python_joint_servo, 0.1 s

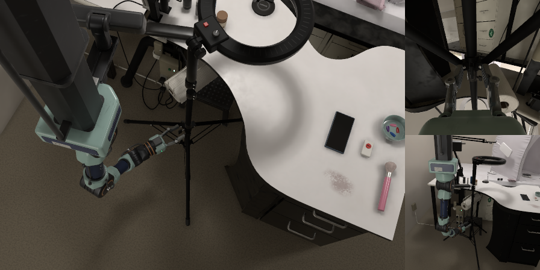R joints 17 -18 63 -145 -51 156, 278 -194 400, 73 -69 0, 69 73 1, 40. Torso joints 27. Base. Camera -360 -362 2230, 34 3 -94, 25 -97 6
arm.servo_j([0.298, -0.314, 1.100, -2.531, -0.888, 2.731])
arm.gripper.move(0.040)
torso.move(0.027)
base.move(0.000, 0.000, 0.000)

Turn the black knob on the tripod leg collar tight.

arm.gripper.move(0.080)
